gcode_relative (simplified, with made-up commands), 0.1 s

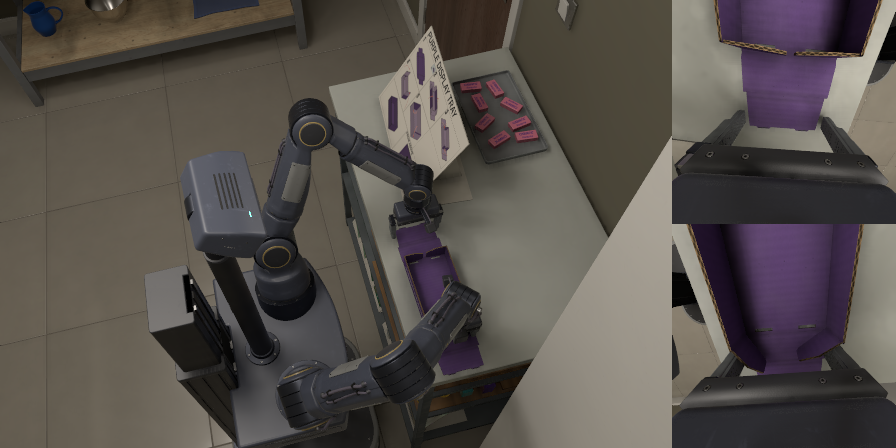R 434 -103 15, 0 0 -100, 100 1 0, 99. L 436 214 20, 0 0 -100, -100 0 0, 110. Base. Camera 118 -613 1545, 6 51 -86, 97 -23 -6

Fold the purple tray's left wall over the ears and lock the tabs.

T1 G91 G1 X0.0 Y0.0 Z0.0 A0.0 B0.0 C0.0 S99.2
T2 G91 G1 X-0.7 Y-0.5 Z-3.2
